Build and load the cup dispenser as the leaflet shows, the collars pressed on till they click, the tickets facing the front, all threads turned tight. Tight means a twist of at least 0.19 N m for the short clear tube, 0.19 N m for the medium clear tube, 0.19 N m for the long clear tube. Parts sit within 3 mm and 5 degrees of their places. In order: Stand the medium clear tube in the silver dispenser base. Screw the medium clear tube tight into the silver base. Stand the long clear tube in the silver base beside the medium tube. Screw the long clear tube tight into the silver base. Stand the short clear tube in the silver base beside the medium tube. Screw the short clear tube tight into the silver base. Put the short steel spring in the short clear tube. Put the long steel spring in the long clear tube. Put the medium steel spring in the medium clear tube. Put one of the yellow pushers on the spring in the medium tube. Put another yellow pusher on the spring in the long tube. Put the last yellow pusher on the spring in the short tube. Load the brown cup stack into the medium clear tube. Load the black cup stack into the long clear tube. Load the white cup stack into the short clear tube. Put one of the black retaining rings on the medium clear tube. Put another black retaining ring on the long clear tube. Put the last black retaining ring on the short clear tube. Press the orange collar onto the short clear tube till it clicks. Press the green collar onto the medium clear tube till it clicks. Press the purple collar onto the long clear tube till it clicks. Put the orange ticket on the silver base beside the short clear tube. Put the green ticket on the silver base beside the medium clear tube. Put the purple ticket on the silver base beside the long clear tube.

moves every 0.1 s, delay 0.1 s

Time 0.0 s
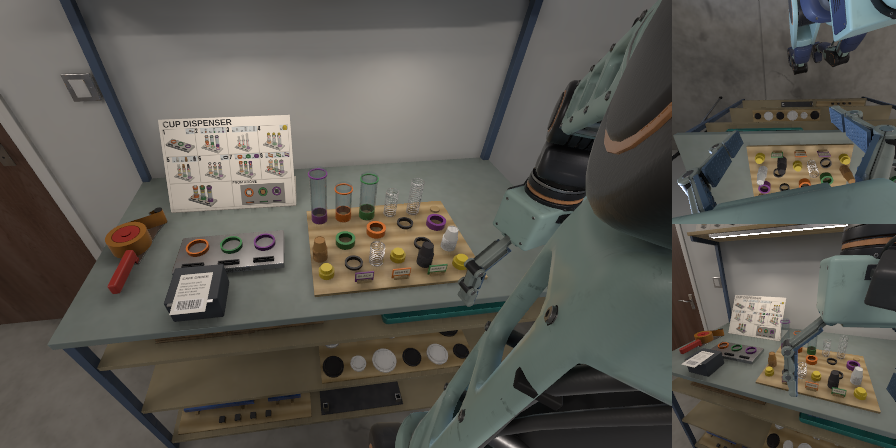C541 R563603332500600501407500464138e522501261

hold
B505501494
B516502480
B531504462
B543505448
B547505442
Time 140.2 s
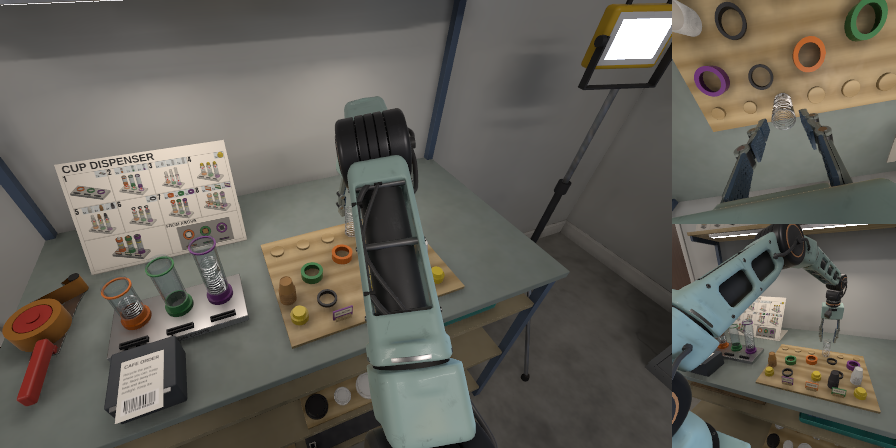C541 R506643437494599513410500457054e507549344

hold
hold
hold
hold
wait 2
R499491500
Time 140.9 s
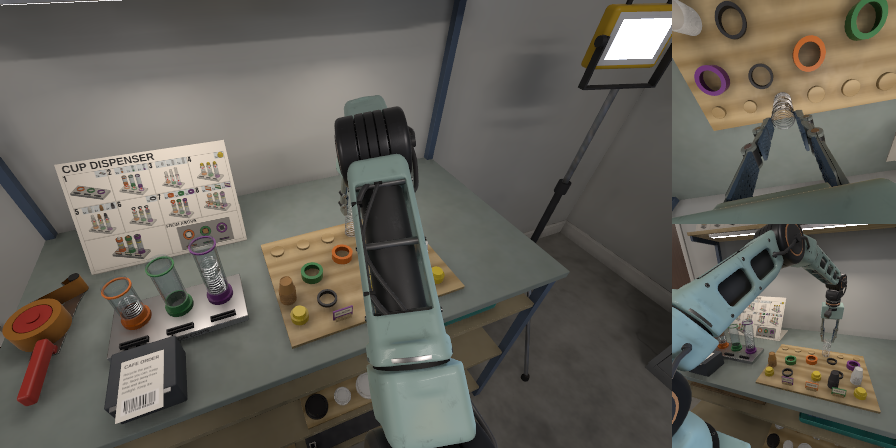C541 R506643437494599513410500457040e507549344

R498481499
R491472497
R482469495
R470470492
R461473489
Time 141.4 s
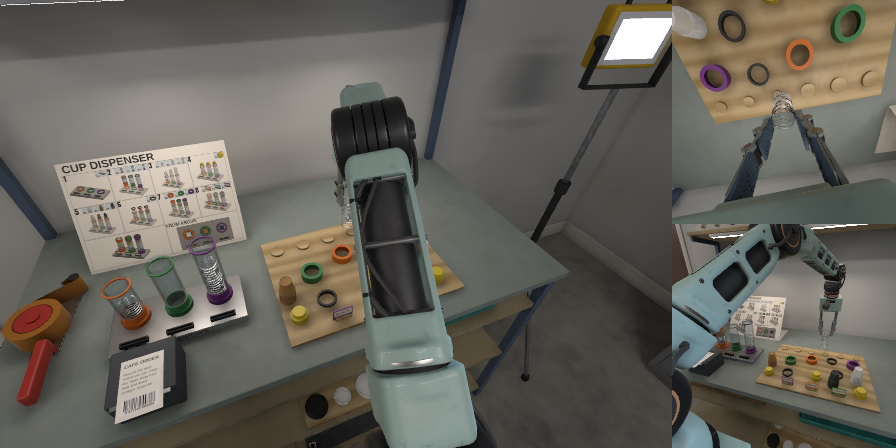C541 R500630435494599513410500457040e504543339

R455476487499499500500
R452478486
R451480486
R450482485500499500500
R451483484
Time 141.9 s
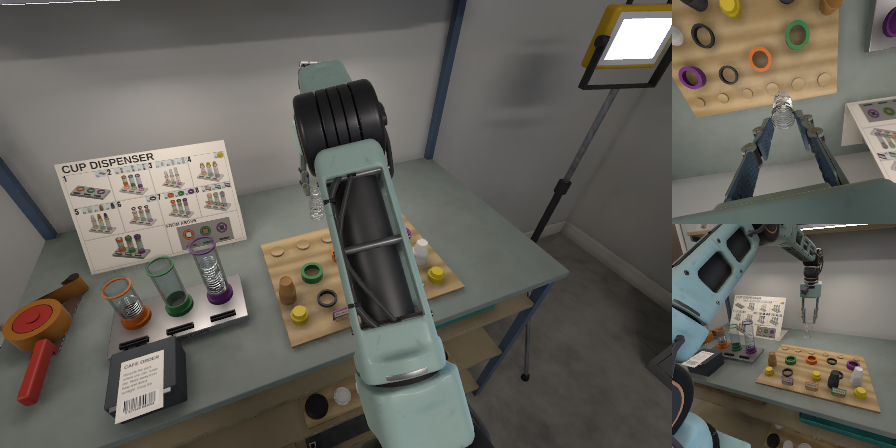C541 R475618428494599512410500456040e493537332

R452483483500499500500
R453483481500498501500
R452482479
R454483478500499500500
R454484476499499500500
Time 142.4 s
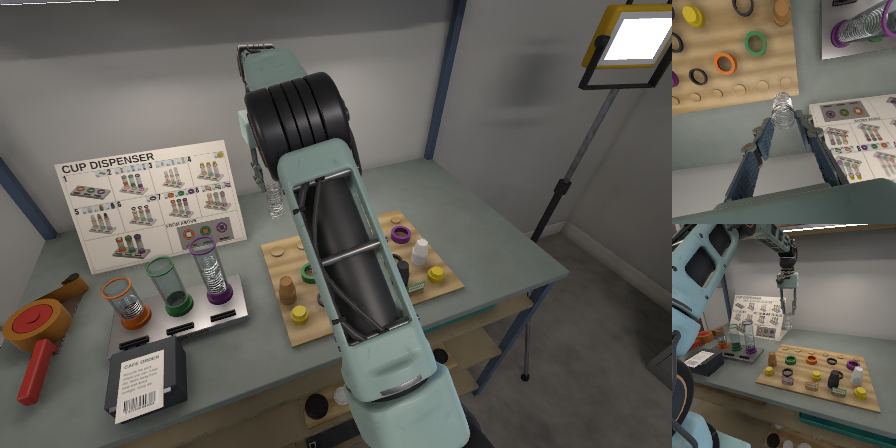C541 R449608417493599513412500453040e483534325

R455483474499499500500
R457483474500499500500
R458483472
R459484470500498501500
R459484468
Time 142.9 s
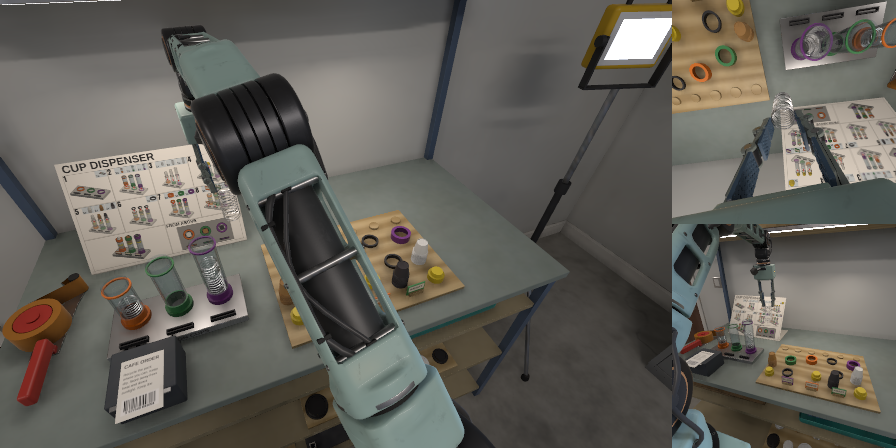C541 R425599402493599512412500452040e474533317

R460485467
R461487465500499500500
R464490463
R470495463499499500500
R477500465e491493479
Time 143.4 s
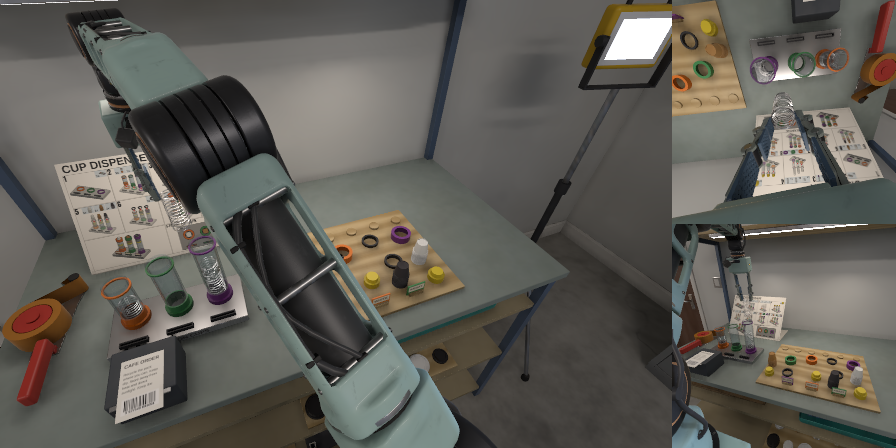C541 R404592383493599512413500450040e467531308

R485505468
R492508472
R499510479
R502509485
R502505492500499500500
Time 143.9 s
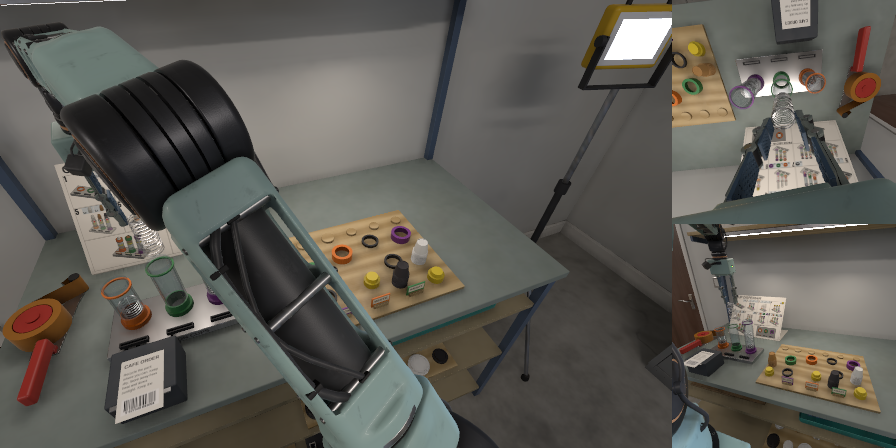C541 R398596368493599512414500450040e467524298

hold
hold
hold
R501506499
R502512498
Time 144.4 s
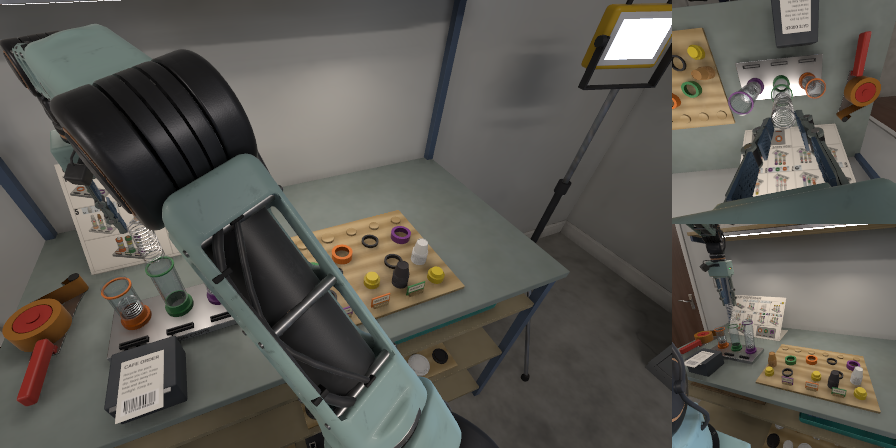C541 R399597366493599512414500449040e468524297

R501511498
R500506499
R500503500
hold
hold
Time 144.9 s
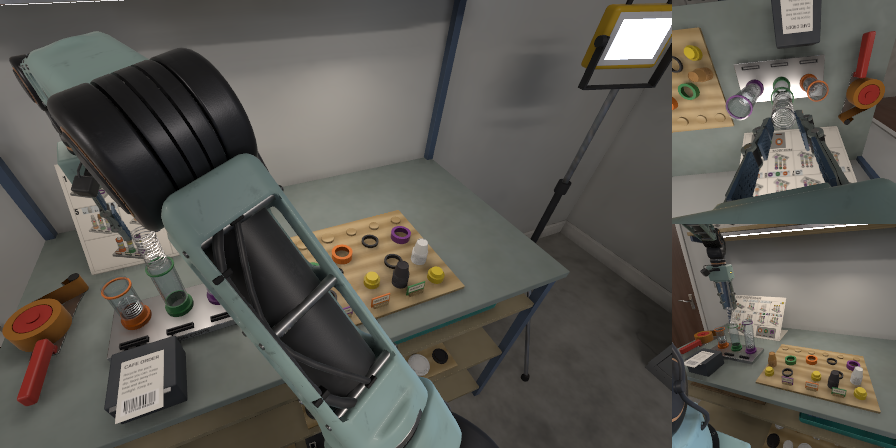C541 R399602366493599512414500449040e468524297

hold
R500509500
R500519500
R499527501
R499528501
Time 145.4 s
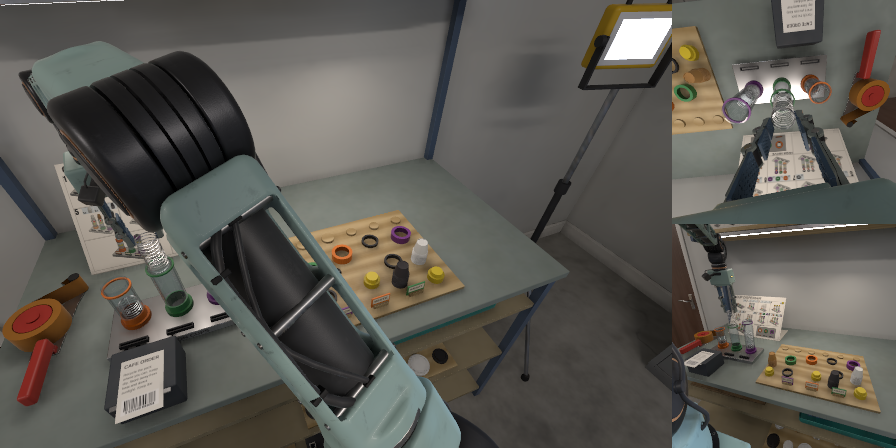C541 R399609366493599512414500449040e467525298

R500528500
R500524500
R500519501
R500515501500500501515
R499509501
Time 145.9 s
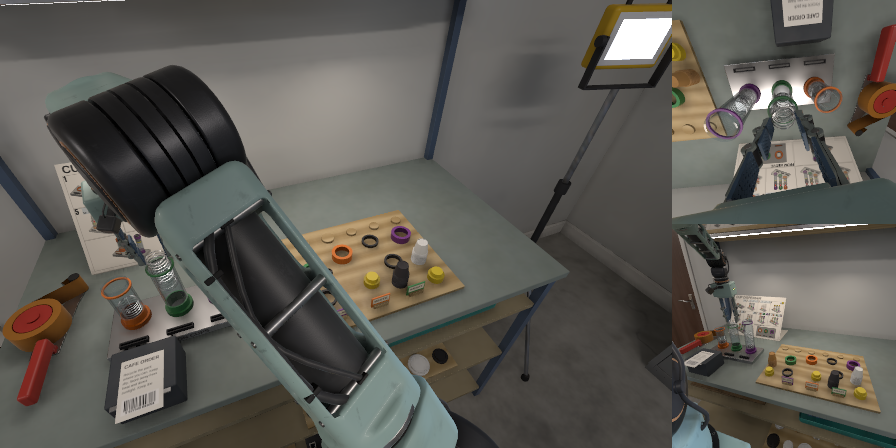C541 R399621366492599512414499449042e465527299

R500503500
hold
hold
hold
R503488500500500500491
R507477499
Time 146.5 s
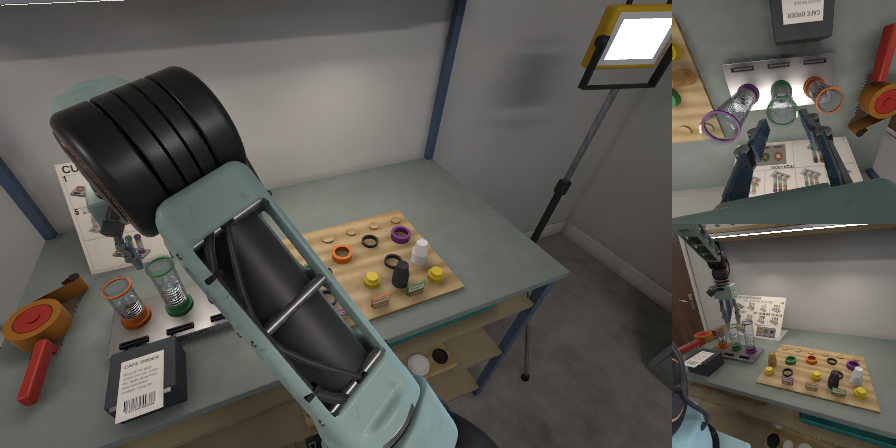C541 R399621366492599512414499449055e466526299

R519472499
R531475499499500499500
R543482500
R550491499499500499500
R554499498
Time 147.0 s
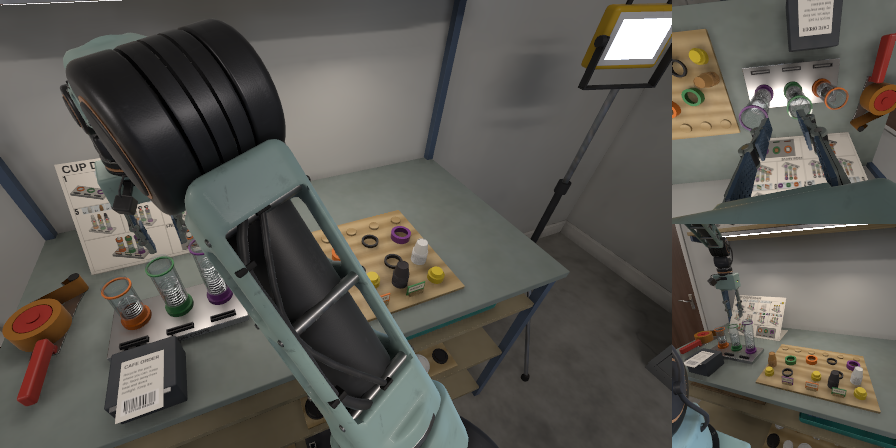C541 R415609366492599511414499449046e479516294

R554504498498500499500
R555508499
R553510499498500498500
R552512499
R552513500
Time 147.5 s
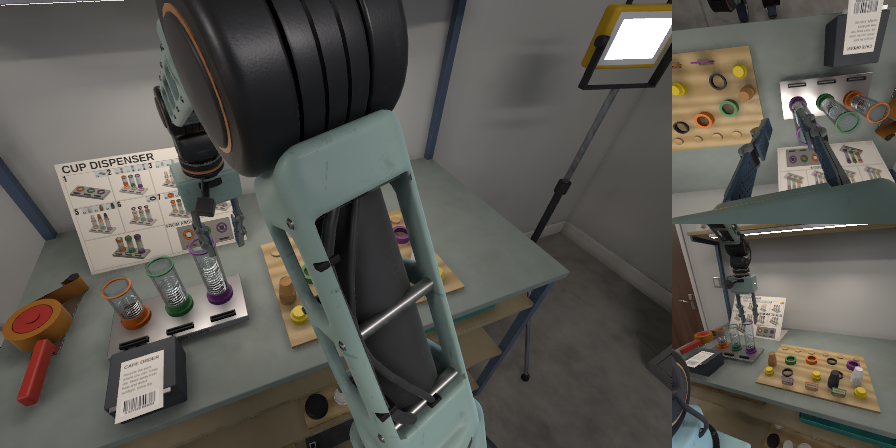C541 R444612366494599509414499449046e493508290

R553513500498500499500
R553513501
R552513504498500498500
R552513505
R552513506499501499500
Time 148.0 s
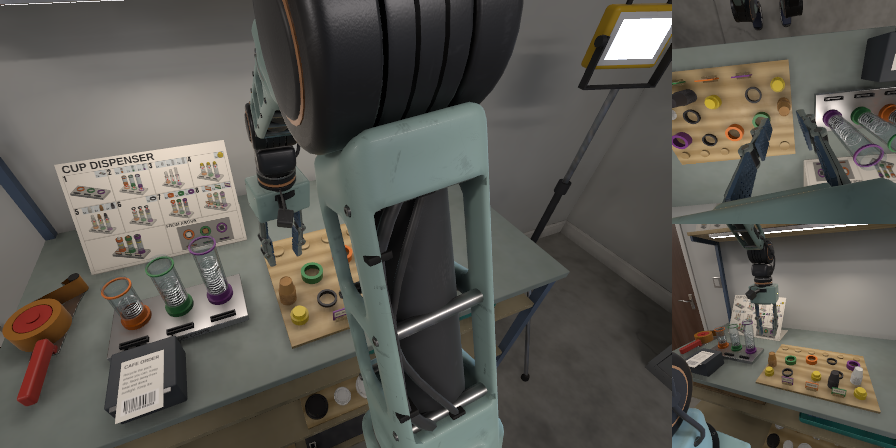C541 R473620367495600507414499449046e501506290

R552513507498501499500
R551513509498500498500e503504512
R552513510e503505515
R551513511499500499500
R552513513499500499500
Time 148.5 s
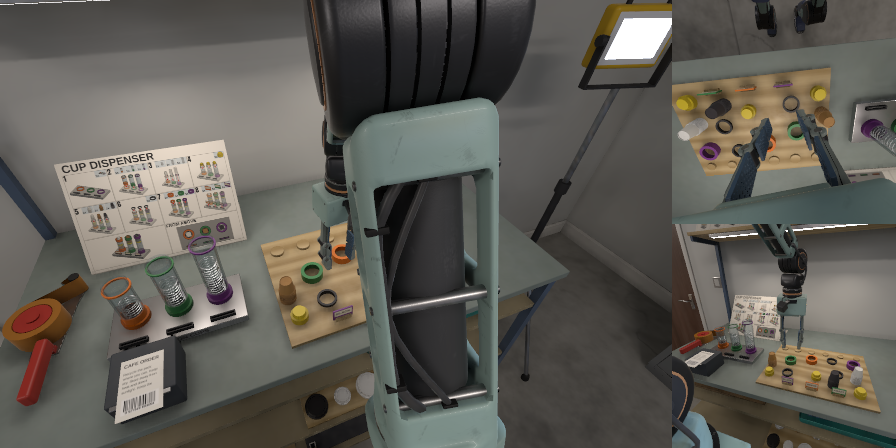C541 R502627372497600504414499449046e505508297

R550514514499500498500
R550514515499500498500
R549514516499500499500
R550514517
R549515517500500499500
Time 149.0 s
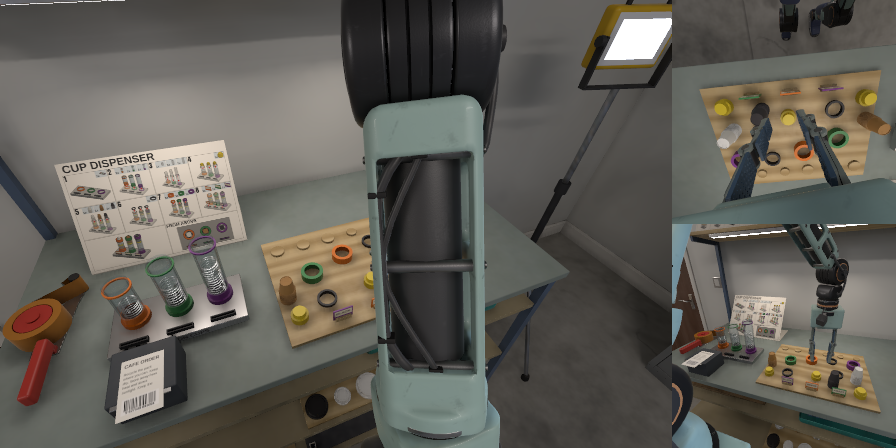C541 R530635381498600501414499449046e511515312

R547515517500500498500
R543516516
R539516514500500499500
R533515511
R526514509500501499500
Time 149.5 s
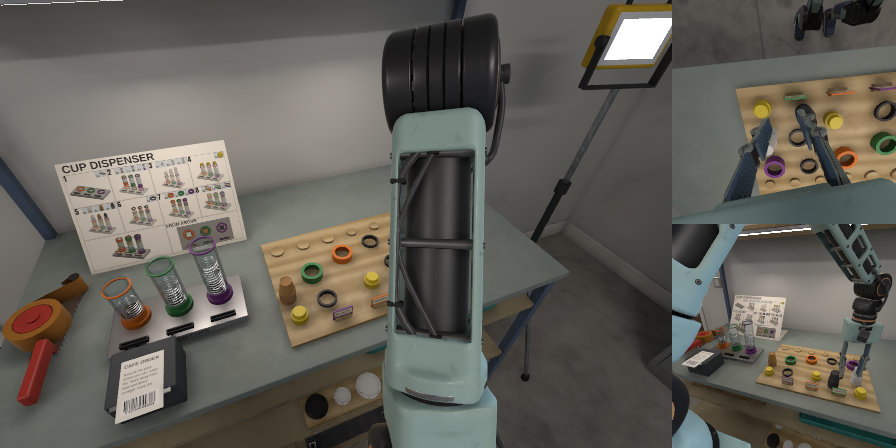C541 R553643389499600500414499449046e521525325

R518514506
R511513504
R505508502
hold
hold
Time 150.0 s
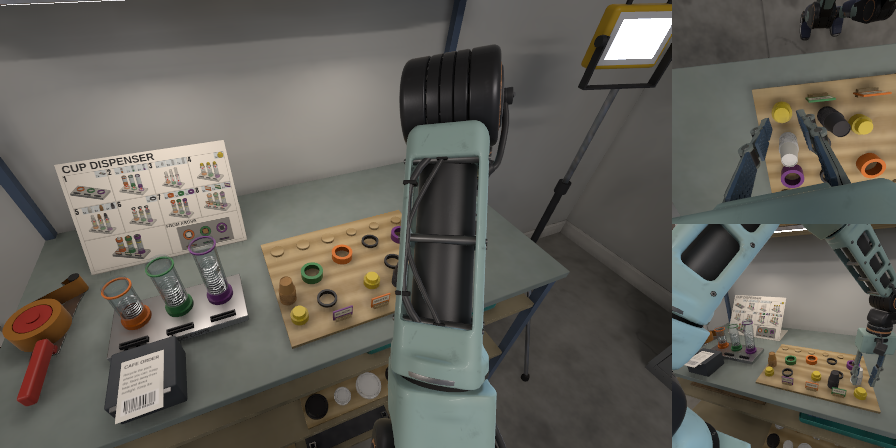C541 R560649392500600500414500450046e524529329

hold
hold
R502508501
R503516502500499500500
R503518502e500510509
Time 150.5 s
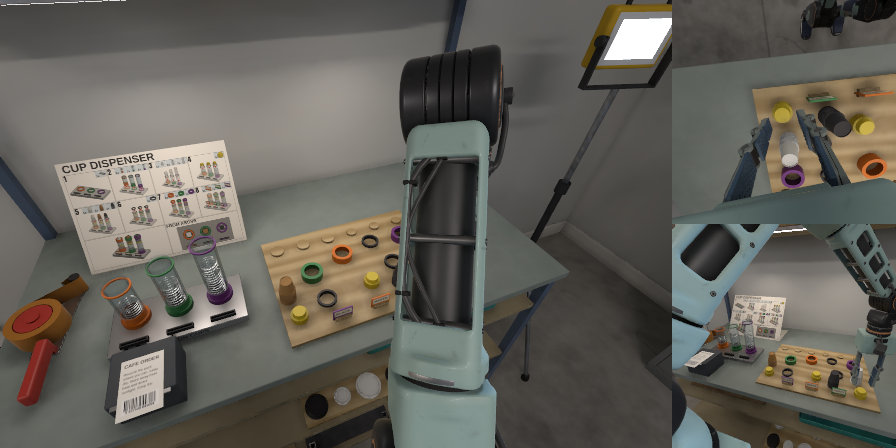C541 R561652392500600500414500449046e525531331

R501516501
R500513500
R500510499
R500505500
hold
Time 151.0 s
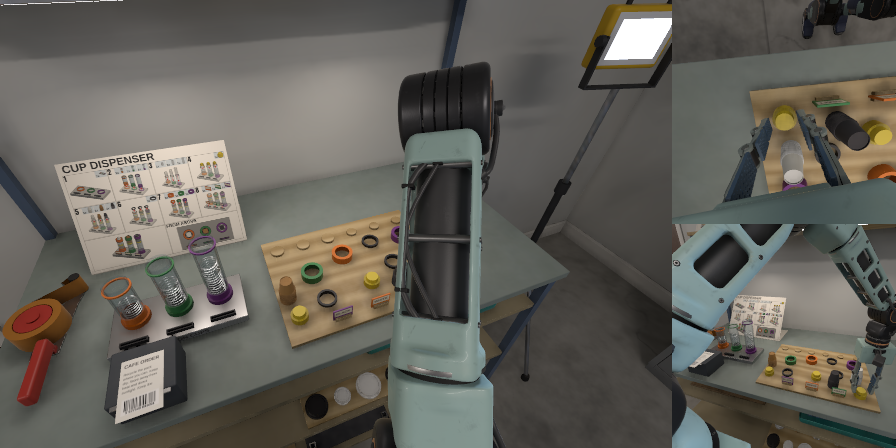C541 R561659392500600500414500449046e525534334

hold
R500500500500500500475
hold
hold
hold
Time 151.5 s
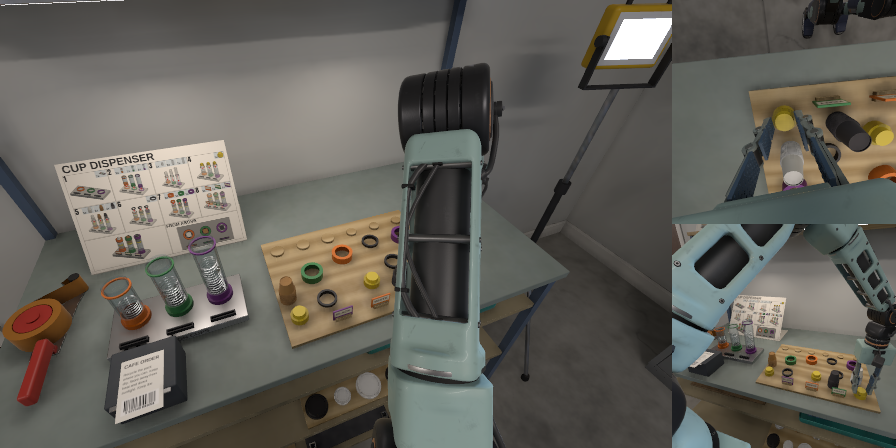C541 R561659392500600500414500449031e525534334

hold
hold
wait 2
R500491500
R499480500
R497471499
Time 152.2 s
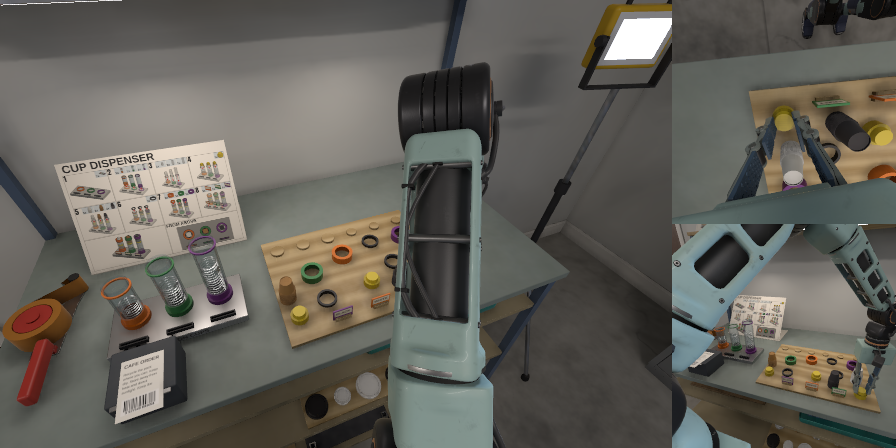C541 R561656392500600500414500449030e525532332

R494466499
R488460498
R480456497
R472459495
R465463494
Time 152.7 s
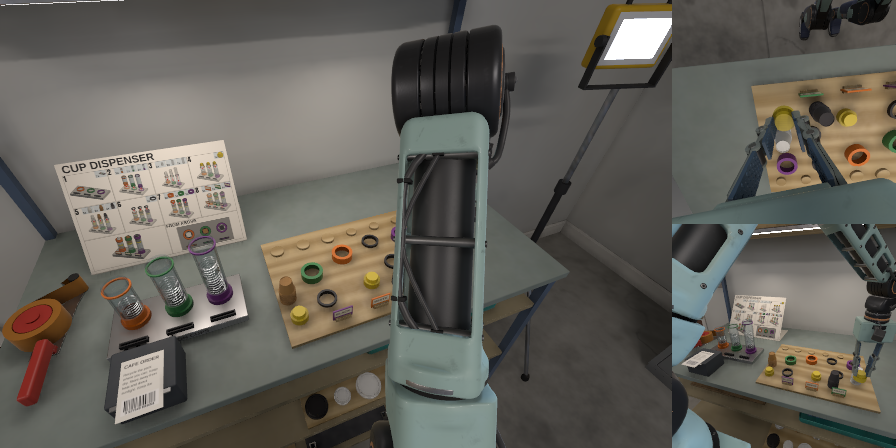C541 R554635391500600501414501449030e519521321

R459469494
R455474493
R452480492
R451484492
R451488492
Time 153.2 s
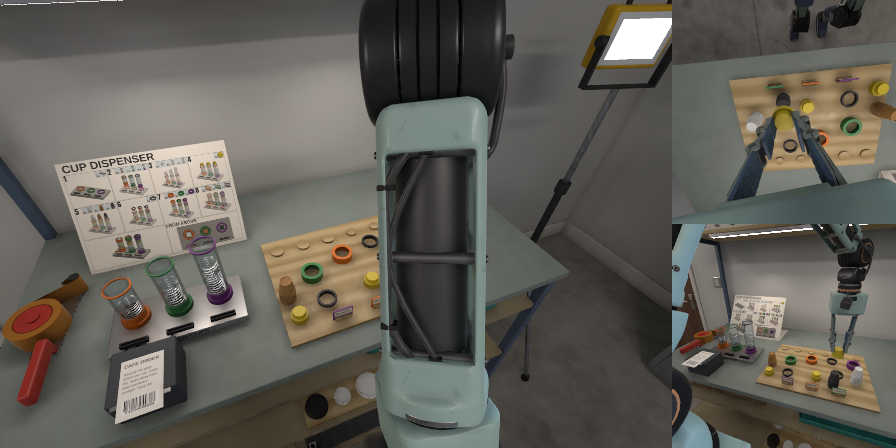C541 R531620387500600501414501449030e510513308

R450490493
R448492493
R448492492
R449492492e484498489
R449492492
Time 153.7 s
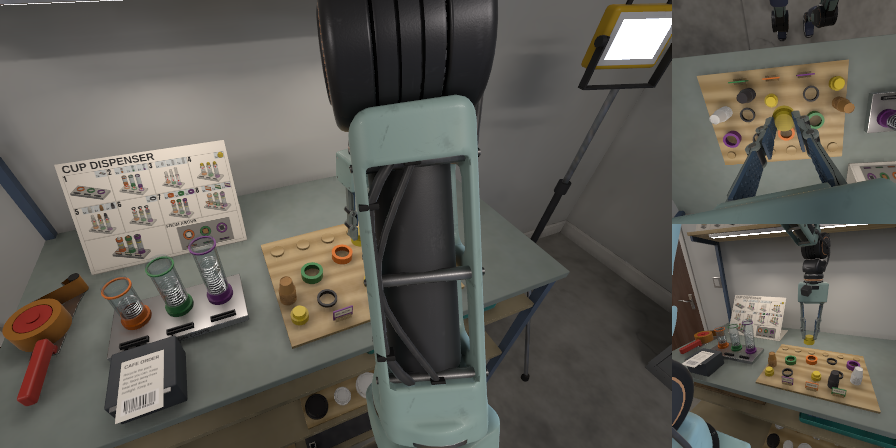C541 R503615382500600500414500449030e502510301

R448492492
R449492492500500500500
R450492492
R449492493
R449492493
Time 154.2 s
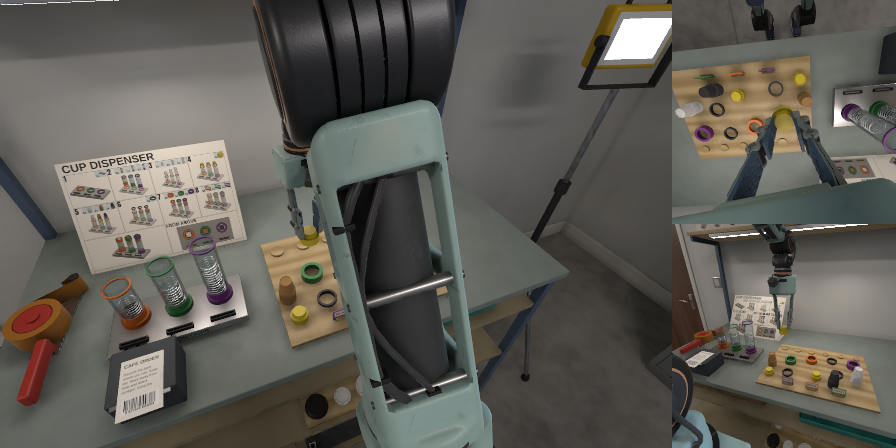C541 R474611378501600500414501449030e495511298

R448491492
R448491492
R448492492
R448492492
R449493492
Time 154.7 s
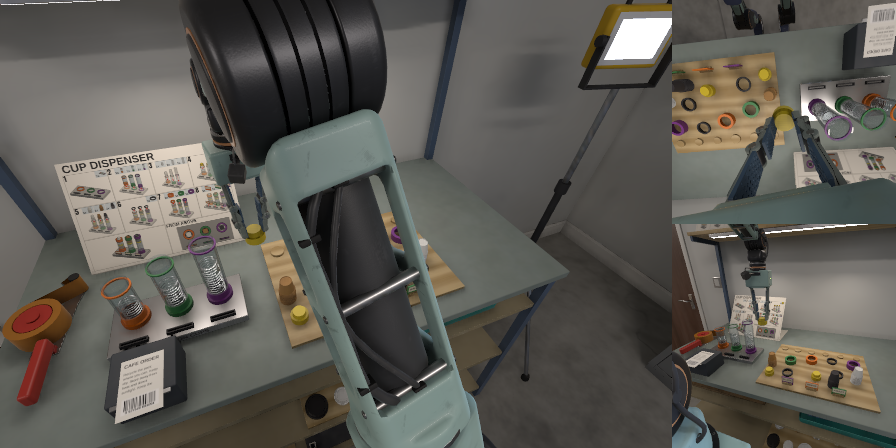C541 R446606373501600500414500449030e485514298

R449493492
R448495492
R448497492
R449501492
R454505493
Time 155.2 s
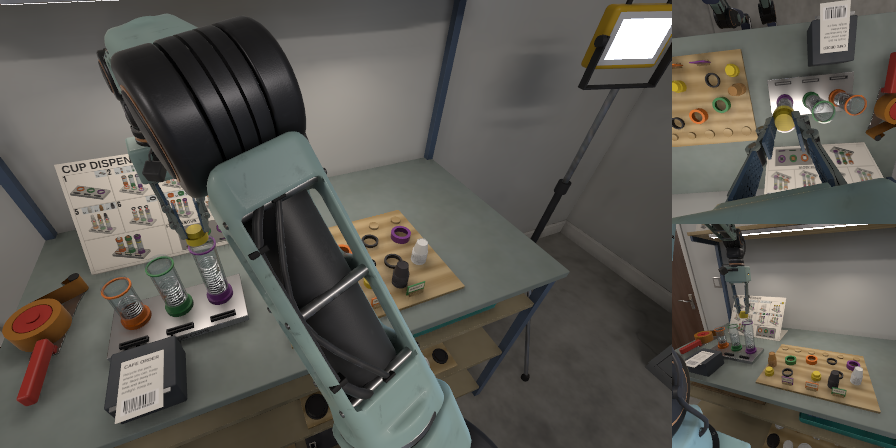C541 R418603368500600499414500449030e472523301

R460510495
R469514496
R478518497
R488518498e489508498
R494515499e493504497
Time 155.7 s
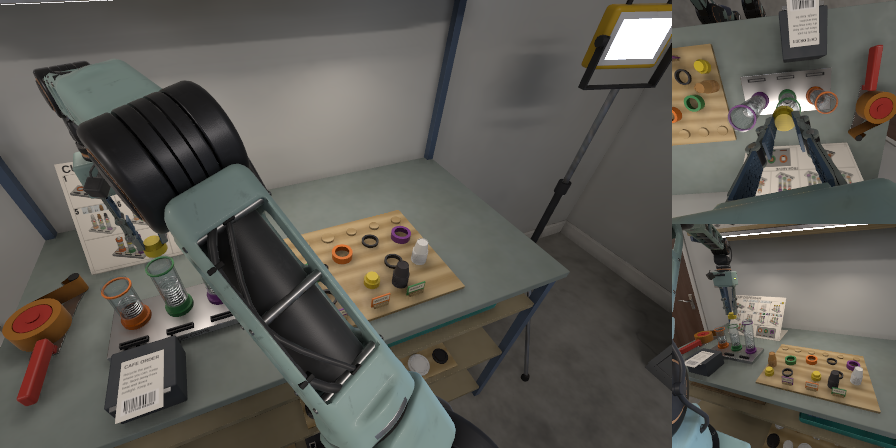C541 R400610365500600499414500449030e462532304

R498508499501500500500e498501499
hold
hold
hold
R501505501
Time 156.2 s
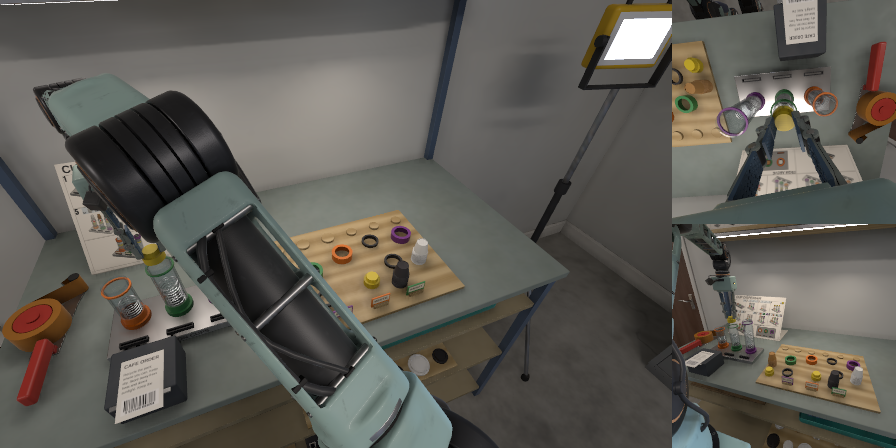C541 R400613365500600500414500449030e461532303

R501510501500500501500
R500511500
R500507500
hold
hold
